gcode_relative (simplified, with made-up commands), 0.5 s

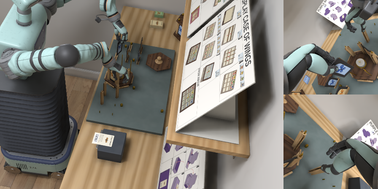R 522 -68 960, 1 1 -100, 99 -15 0, 28, tips 13 19 104, 20 60 106, 5 59 105. L 495 118 1043, 0 -3 -100, -88 48 -2, 0, tips 13 -31 105, 20 -44 105, 5 -43 106. Base. Camera 636 -1214 2199, 0 65 -76, 99 10 9

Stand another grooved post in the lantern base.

T1 G91 G1 X-4.8 Y-12.2 Z-4.7 A-0.1 B0.3 C3.4 S28.2
T2 G91 G1 X33.2 Y-101.8 Z-0.5 A-3.3 B0.0 C-29.1 S0.4
